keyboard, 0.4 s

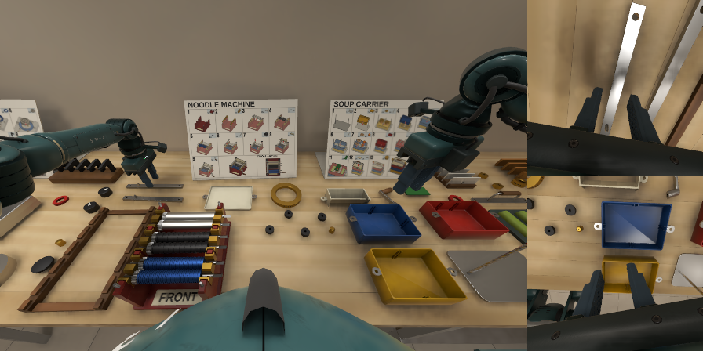R 309 268 264, -1 100 -1, 96 1 26, 32. L -420 456 479, 0 100 0, 0 0 -100, 34. Base. Head 0 42. Camera 492, 0 67 74, 100 0 0

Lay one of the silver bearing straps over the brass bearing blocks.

L> f19
